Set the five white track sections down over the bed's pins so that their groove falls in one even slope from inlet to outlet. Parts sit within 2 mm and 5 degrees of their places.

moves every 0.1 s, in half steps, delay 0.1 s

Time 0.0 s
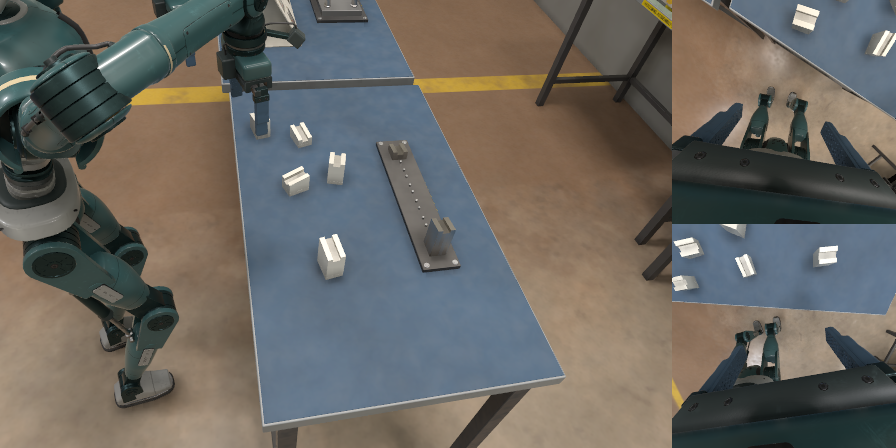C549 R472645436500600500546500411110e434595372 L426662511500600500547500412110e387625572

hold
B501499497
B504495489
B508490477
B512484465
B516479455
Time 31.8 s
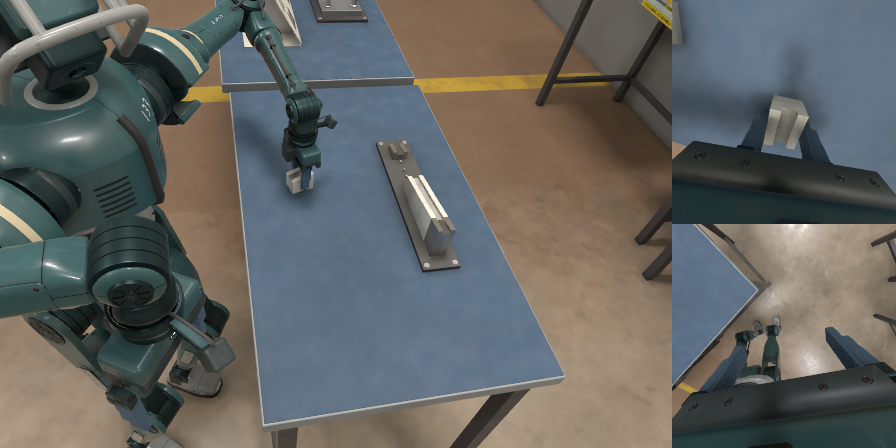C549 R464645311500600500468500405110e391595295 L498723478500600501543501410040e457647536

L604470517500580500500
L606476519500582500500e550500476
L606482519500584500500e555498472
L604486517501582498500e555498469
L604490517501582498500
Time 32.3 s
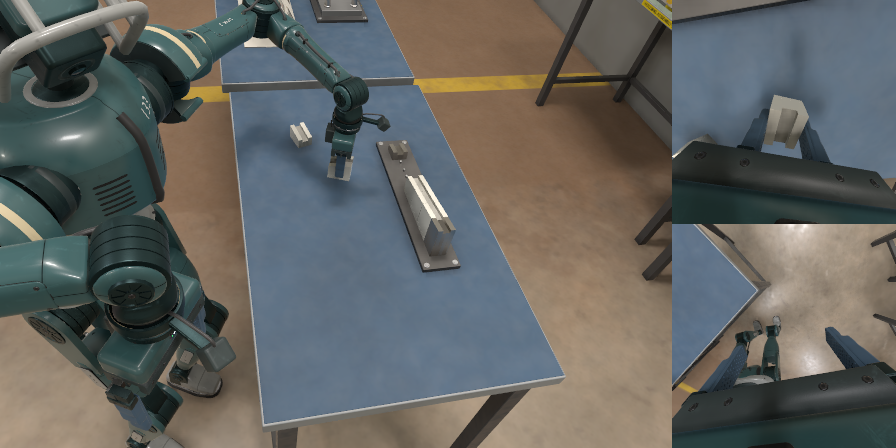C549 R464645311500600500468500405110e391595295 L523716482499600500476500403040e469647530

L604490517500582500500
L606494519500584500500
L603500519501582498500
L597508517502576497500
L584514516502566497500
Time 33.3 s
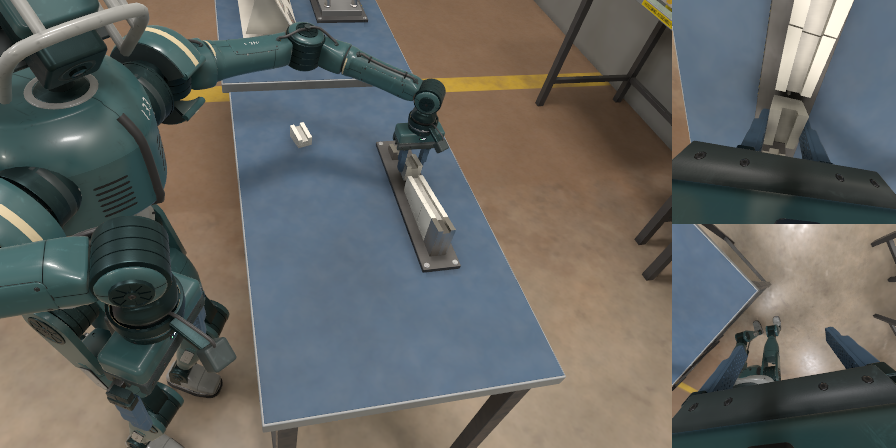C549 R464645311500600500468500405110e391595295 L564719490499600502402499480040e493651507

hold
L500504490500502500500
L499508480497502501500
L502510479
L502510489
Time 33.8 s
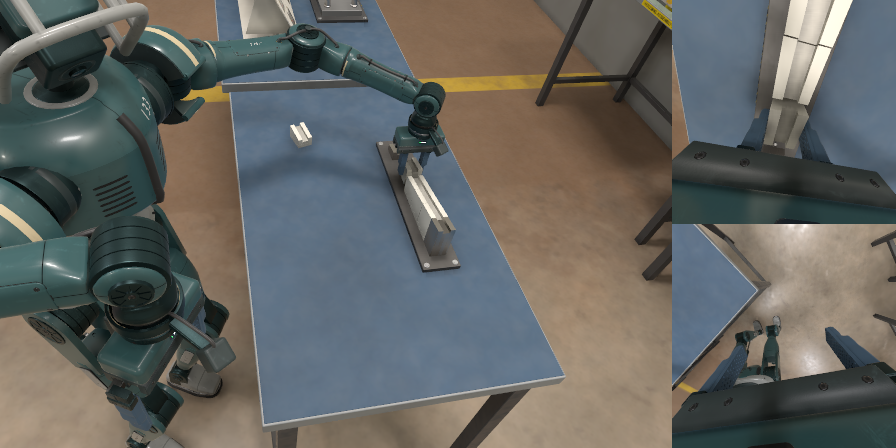C549 R464645311500600500468500405110e391595295 L564720488499600501402499481040e494652506

L501510496
L499512497
L500512500
L500510500
L500506500
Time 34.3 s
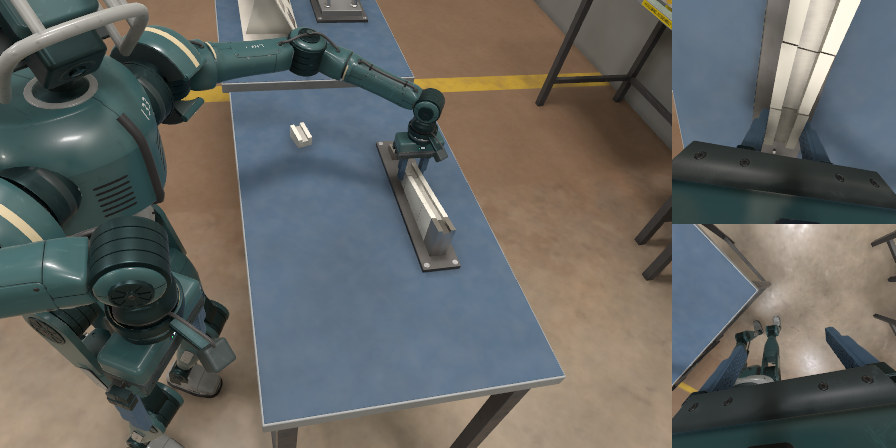C549 R464645311500600500468500405110e391595295 L565723487499600500402499481040e494653505

hold
hold
hold
L500502500500500500522
hold
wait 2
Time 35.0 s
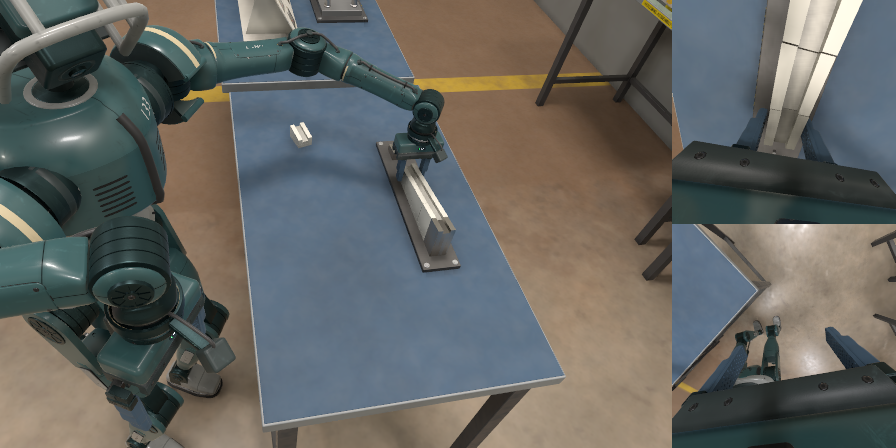C549 R464645311500600500468500405110e391595295 L565724486499600500402500481047e494653505

hold
hold
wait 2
L500474500
L497446501
L484418509500498500500
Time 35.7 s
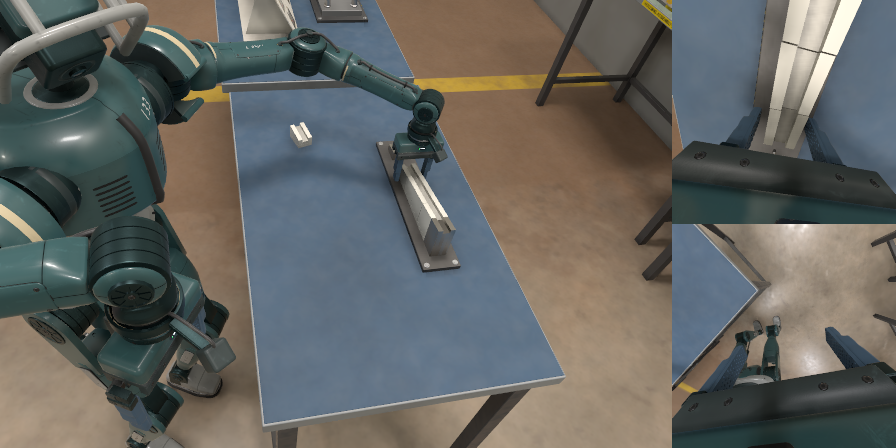C549 R464645311500600500468500405110e391595295 L565724486499600500402499481062e494653505

L465412520500496500500
L436432534500492500500e446470569
L411466546500490500500e427480583
L396492553499488502500
L394506554499486502500
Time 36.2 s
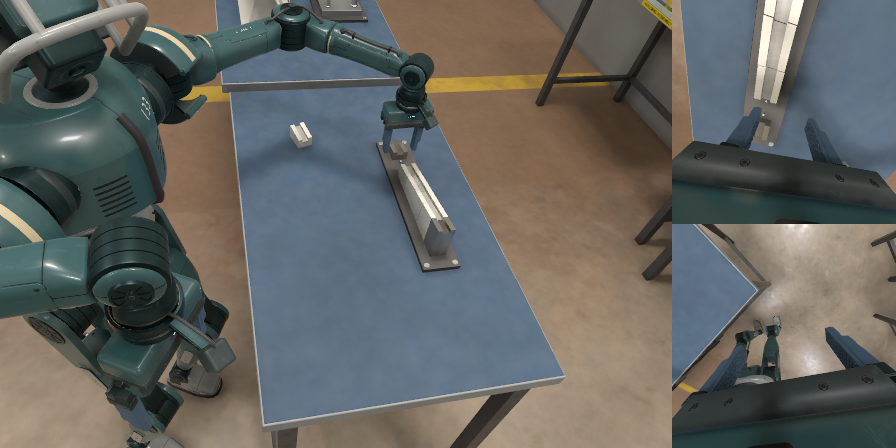C549 R464645311500600500468500405110e391595295 L553705493500600501403500476062e483645519

L394514554499486502500
L396522553499488502500
L396526553499488502500
L398528551499486502500
L398530551499486502500
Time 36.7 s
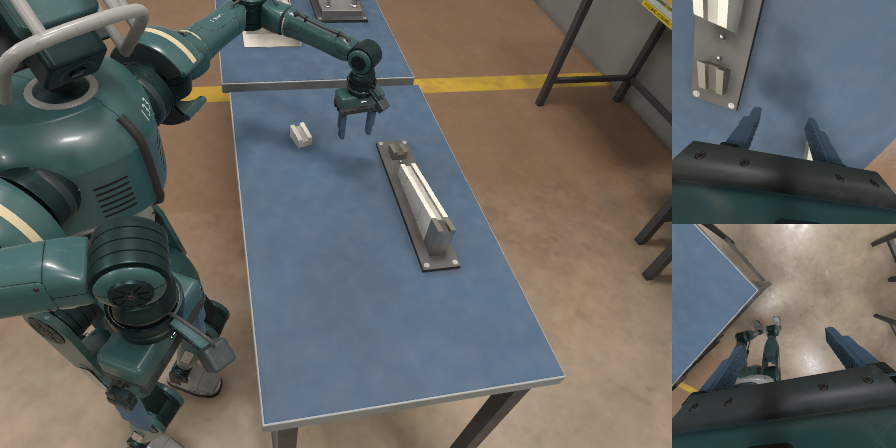C549 R464645311500600500468500405110e391595295 L525708506500600500406500465062e457645536

L400532551499488502500e398496522
L410532548500490500500e403498514
L419530542500490500500e413498507
L438522531499492502500
L457516521499494502500
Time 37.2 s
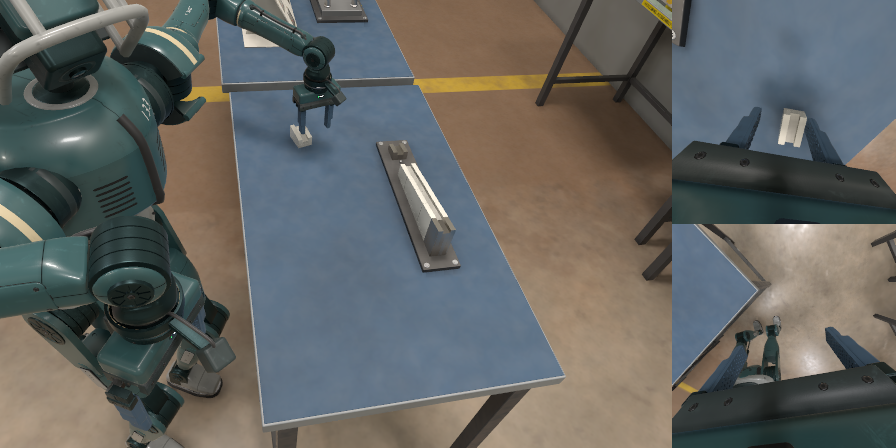C549 R464645311500600500468500405110e391595295 L501716519501600500411501455062e431644541

L479508510
hold
L502500501
L502500501
L499502502
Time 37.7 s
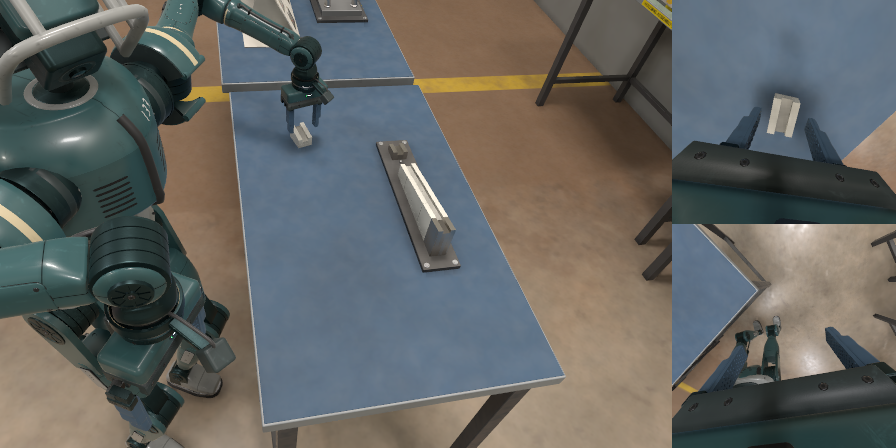C549 R464645311500600500468500405110e391595295 L495718522500600500412500453062e425643541

L497518505502500501500
L493534510
L496544509
L498542503500500500490
L500530500
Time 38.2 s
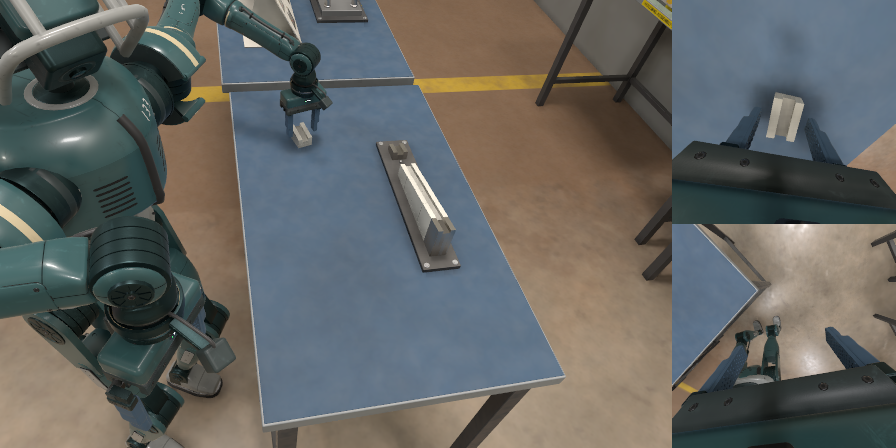C549 R464645311500600500468500405110e391595295 L494723523499600500412500453062e427643541

L501518498
hold
hold
hold
L500500500500500500483
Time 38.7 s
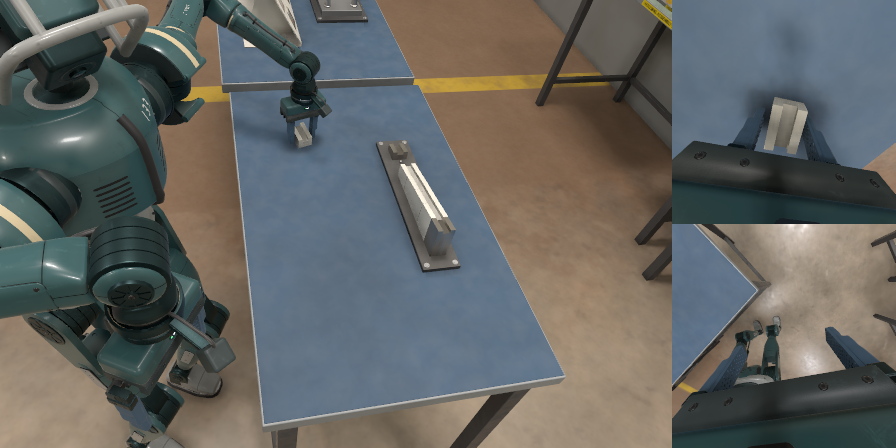C549 R464645311500600500468500405110e391595295 L494729523499600501412500453052e429643541

hold
hold
hold
hold
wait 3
L515484496500482500500
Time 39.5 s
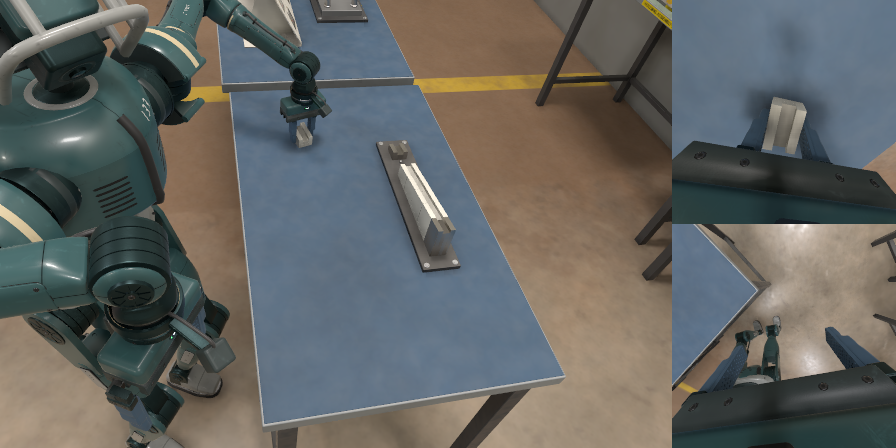C549 R464645311500600500468500405110e391595295 L494729523499600501412500453040e429643541

L533466491500462500500
L553460485502438501500e540514501
L567464480502420501500e555516497
L576470477500410500500
L576474477500408500500
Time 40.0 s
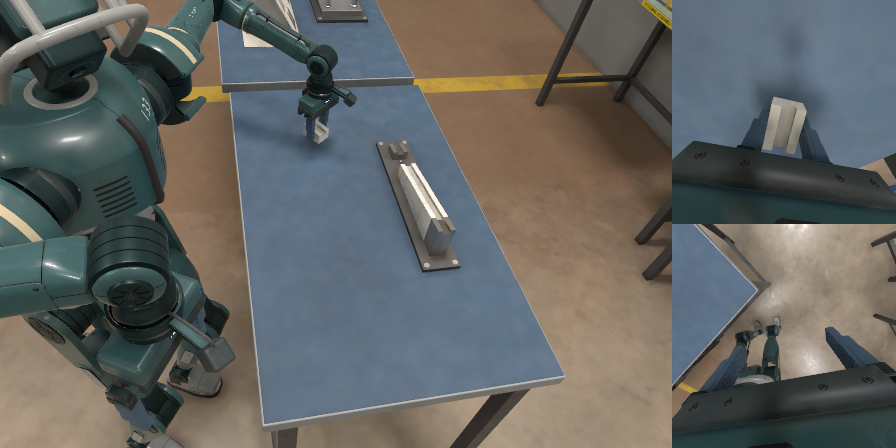C549 R464645311500600500468500405110e391595295 L506721520499600501445500416040e436645541

L575478476500410500500
L573482477500410500500
L576484477501408498500
L575486476501408498500
L575486476501408498500
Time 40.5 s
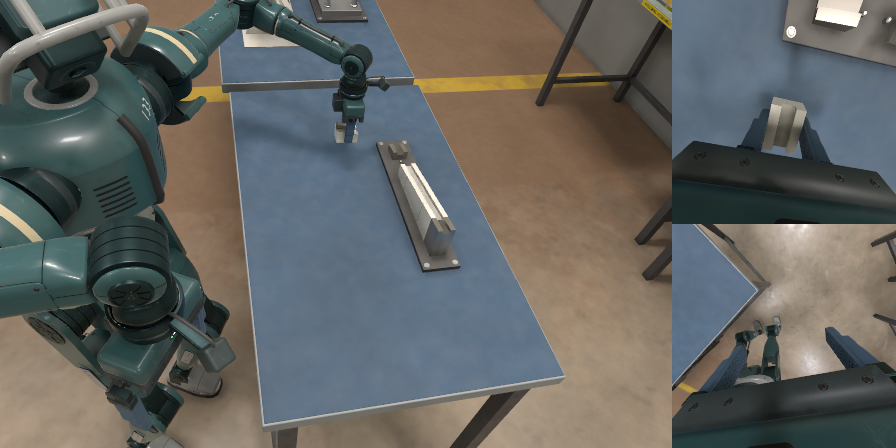C549 R464645311500600500468500405110e391595295 L526716514499600501524501403040e455646537

L575488478500408500500
L575490478500410500500
L575494476500410500500e567496461
L575496476501410498500e569492455
L576496477501410498500
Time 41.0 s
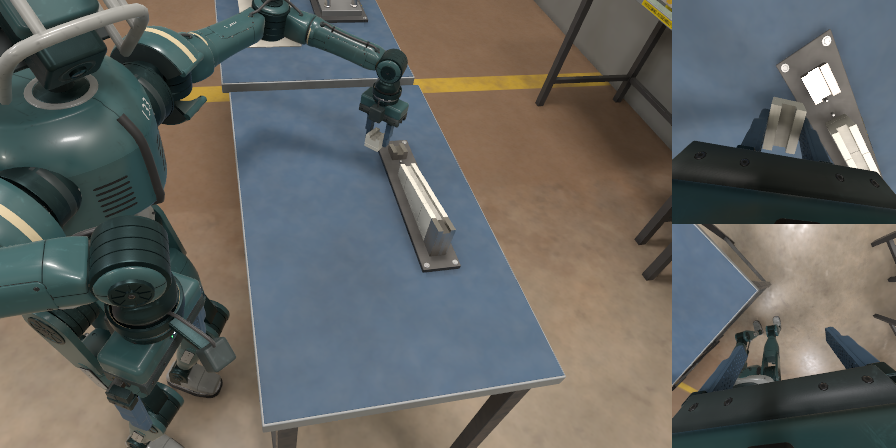C549 R464645311500600500468500405110e391595295 L545714508499600500588501452040e473647528

L568504478501416498500
L561510481500426500500
L545516487500446500500
L528520490501464498500
L513514495501482498500
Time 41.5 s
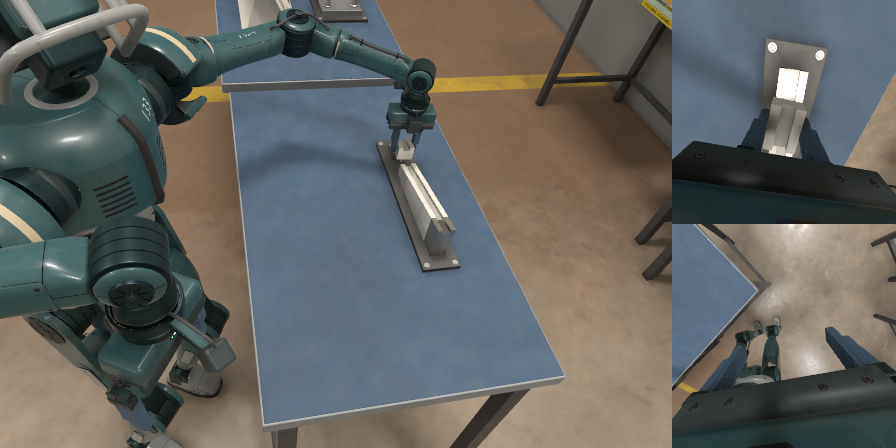C549 R464645311500600500468500405110e391595295 L561716503499600500599501514040e488648514

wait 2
L500498500
hold
L501500496501500498500
L500502490
L500504490501498498500
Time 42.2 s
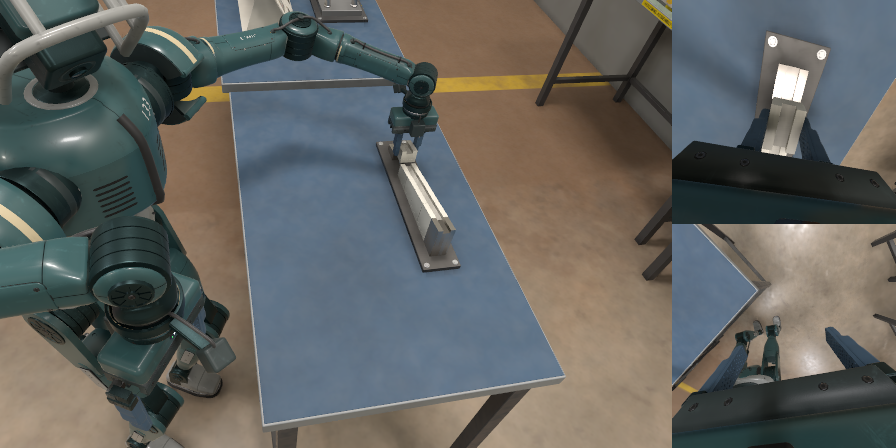C549 R464645311500600500468500405110e391595295 L562717503499600500598501519040e489648513

L499506494
L499510497
L500514500
L500520500
L500524500
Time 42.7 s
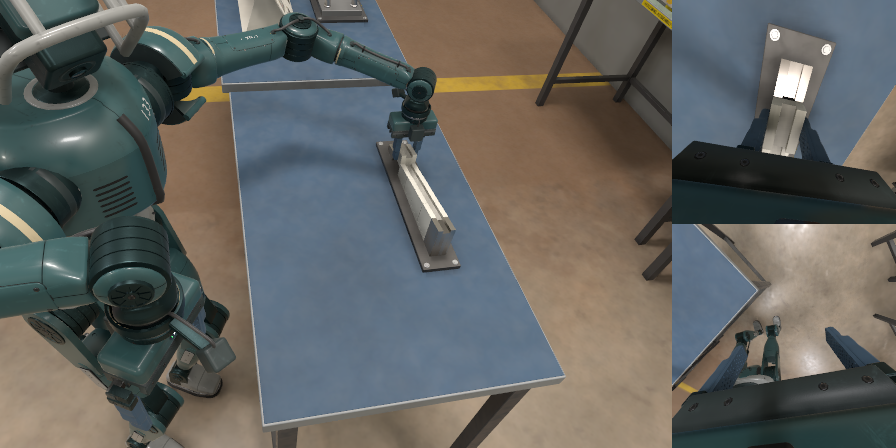C549 R464645311500600500468500405110e391595295 L562719501500600501598500520040e489649512

L500524500
L500516500
L500514500
L500512500
hold
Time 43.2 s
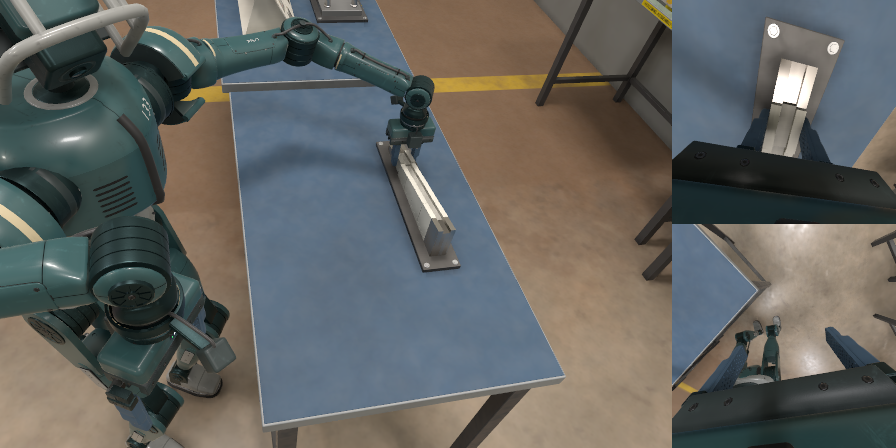C549 R464645311500600500468500405110e391595295 L562725501500600501598500520040e490651511

hold
hold
L500500500500500500522
hold
hold
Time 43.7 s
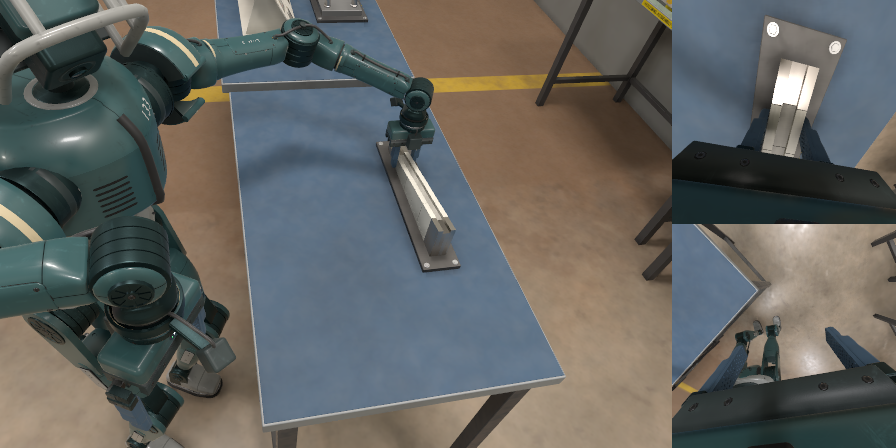C549 R464645311500600500468500405110e391595295 L562726501500600501598499520045e490652511

hold
hold
hold
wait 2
L500476500
L500450500
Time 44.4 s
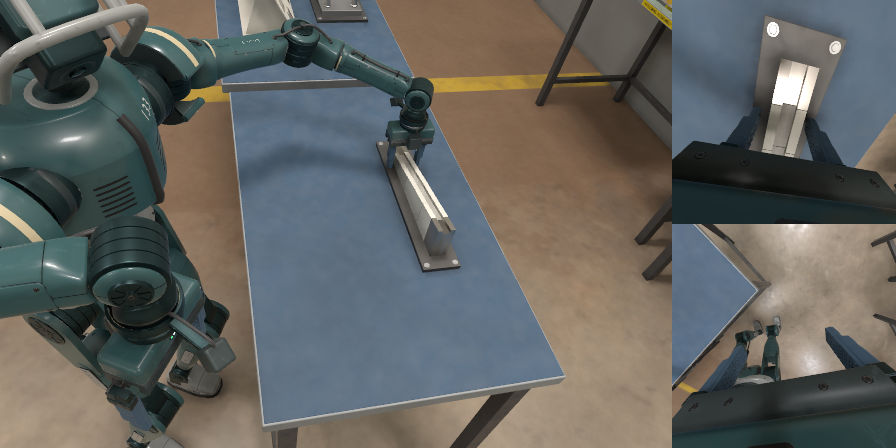C549 R464645311500600500468500405110e391595295 L562725501500600501598500520062e490652511

L496422499
L487406498e484462523
L473400494e473462530
L456406490e466468535
L452430489
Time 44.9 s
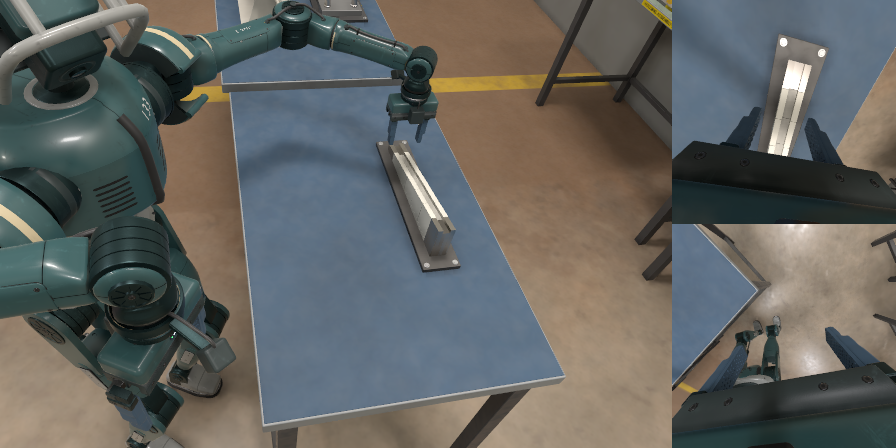C549 R464645311500600500468500405110e391595295 L558703500501600501598499520062e486644516

L460456492
L477482494
L492494497
hold
hold
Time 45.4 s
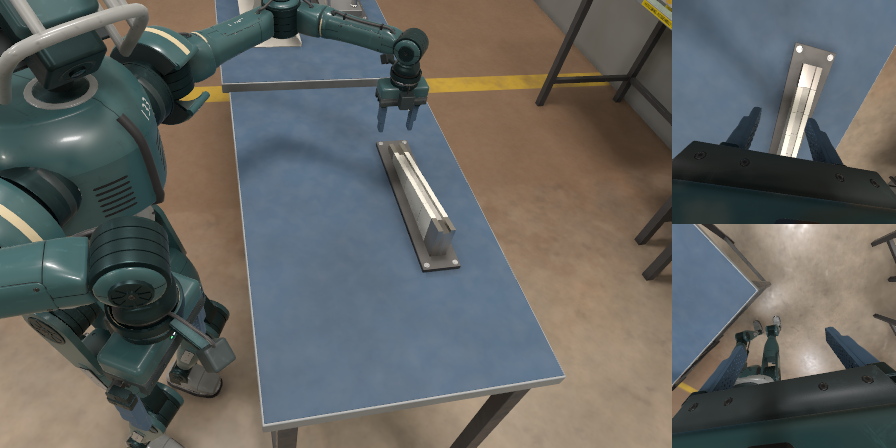C549 R464645311500600500468500405110e391595295 L551695498500600501598499520062e480642522

hold
hold
hold
hold
hold
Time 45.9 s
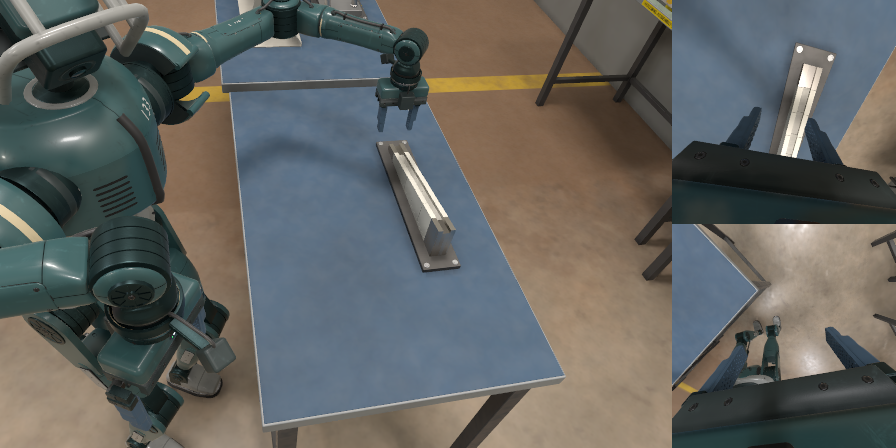C549 R464645311500600500468500405110e391595295 L551695498500600501598500520062e480642522

hold
hold
hold
hold
hold
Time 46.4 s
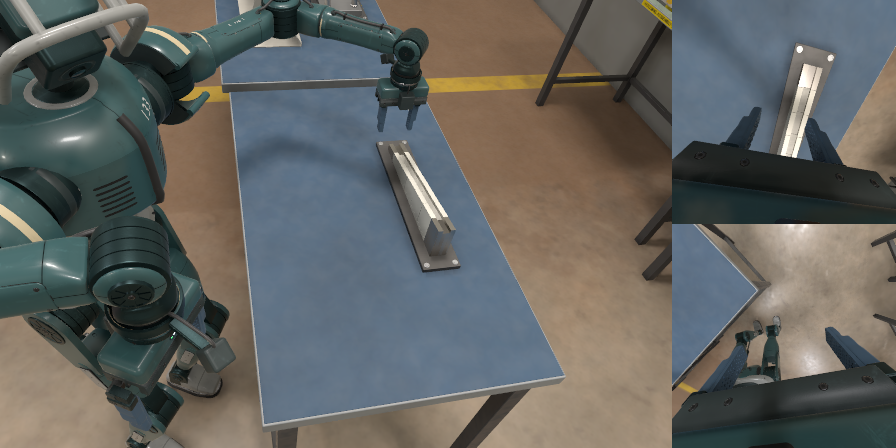C549 R464645311500600500468500405110e391595295 L551695498500600501598500520062e480642522

done
